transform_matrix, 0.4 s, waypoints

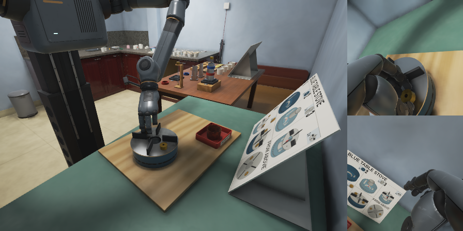R 597 69 558, 0 0 -100, 100 0 0, 96, tips 17 -13 122, 29 106 123, 6 107 125, -18 107 121. L 439 1 83, 1 1 -100, -62 78 0, 16, tips 14 -31 122, 25 -65 124, 6 -62 122, -14 -42 57. Camera 823 -386 424, -50 73 -47, 83 56 -1
right matrix: 0.000 1.000 0.000 0.597 1.000 0.000 0.000 0.069 0.000 0.000 -1.000 0.558; gripper: 0.096; thumb: 0.017 -0.013 0.122; index: 0.029 0.106 0.123; middle: 0.006 0.107 0.125; ring: -0.018 0.107 0.121
left matrix: -0.782 -0.624 0.007 0.439 -0.624 0.782 0.005 0.001 -0.009 -0.001 -1.000 0.083; gripper: 0.016; thumb: 0.014 -0.031 0.122; index: 0.025 -0.065 0.124; middle: 0.006 -0.062 0.122; ring: -0.014 -0.042 0.057

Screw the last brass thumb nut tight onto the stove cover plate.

right matrix: 0.000 1.000 0.000 0.598 1.000 0.000 0.000 0.069 0.000 0.000 -1.000 0.558
left matrix: -0.786 -0.619 0.003 0.438 -0.618 0.786 0.008 0.001 -0.008 0.005 -1.000 0.080; gripper: 0.022; thumb: 0.014 -0.028 0.122; index: 0.025 -0.070 0.124; middle: 0.006 -0.065 0.123; ring: -0.014 -0.042 0.058
